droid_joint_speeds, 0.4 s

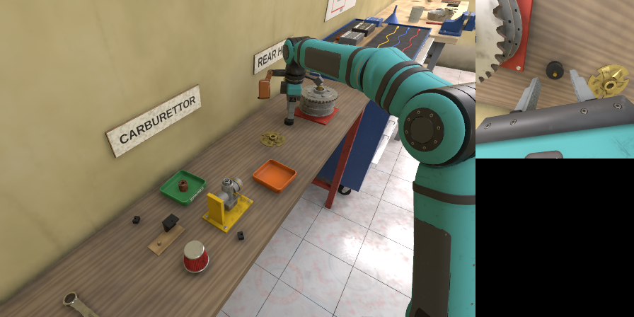R joints 0 22 79 0 79 -69, 875 5 54, 0 0 -100, -93 36 0, 54. Camera 72 421 563, 74 -19 -64, -26 -97 -1

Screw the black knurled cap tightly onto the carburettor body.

[0.01, 0.02, 0.10, 0.02, -0.11, -0.01, 0.51]
